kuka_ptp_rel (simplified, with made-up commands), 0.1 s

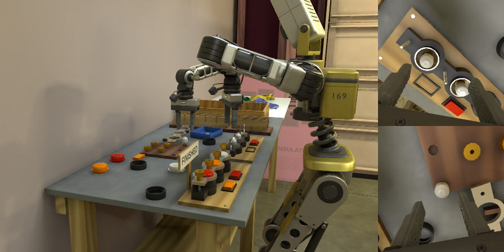R joints 99 3 -107 65 -75 79 -29, 505 19 95, -1 0 -100, 100 -2 -1, 47. L joints 110 18 -104 118 -77 74 125, 316 15 126, 0 0 -100, 49 -87 1, 80. Torso joints 410. Base. Camera 65 1339 417, 30 -93 -22, -95 -31 0

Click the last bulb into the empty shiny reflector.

R: PTP_REL {A1 0.01, A2 -0.11, A3 0.02, A4 -0.02, A5 0.01, A6 0.01, A7 0.09}
L: PTP_REL {A1 0.57, A2 4.85, A3 -0.37, A4 1.55, A5 0.05, A6 1.05, A7 -3.20}
